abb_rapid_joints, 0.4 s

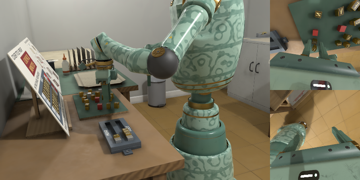R joints -28 53 6 112 74 -89 41, 250 -442 745, 0 1 -100, -1 -100 -1, 110. L joints 44 46 -48 111 102 -125 89, 426 249 875, 0 0 -100, -7 -100 0, 26. Torso joints 338. Base. Camera 270 1151 1181, 5 -95 -29, -100 -3 -5
T_ROB_R: MoveAbsJ [-27.8,52.8,6.4,112.5,74.4,-88.8,40.8], vmax, fine, tool0;
T_ROB_R: g_MoveTo 110.0;
T_ROB_L: MoveAbsJ [44.2,45.7,-47.9,111.3,102.1,-125.4,89.2], vmax, fine, tool0;
T_ROB_L: g_MoveTo 25.8;
Set_torso [338.5];
Set_base [0.0,0.0,0.0];

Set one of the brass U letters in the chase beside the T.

T_ROB_L: MoveAbsJ [42.1,44.6,-47.5,109.6,98.5,-123.3,86.5], vmax, fine, tool0;
Set_base [0.1,-0.1,0.0];
